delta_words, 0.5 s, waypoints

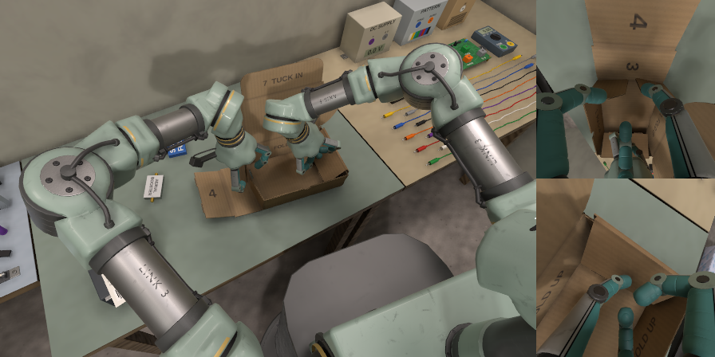R 143 705 507, 46 87 19, 41 -1 -91, 10, tips 0 1 147, 16 10 108, -16 10 108. L -53 656 419, 13 99 6, -79 7 61, 52, tips 0 33 155, 30 -17 136, -30 -17 136. Base. Camera 763, 1 85 52, 100 -1 0

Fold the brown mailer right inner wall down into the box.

R down 1 close 1t500500500i500500500m500500500 L right 0 open 90t500549492i540477511m459476511 B500500500
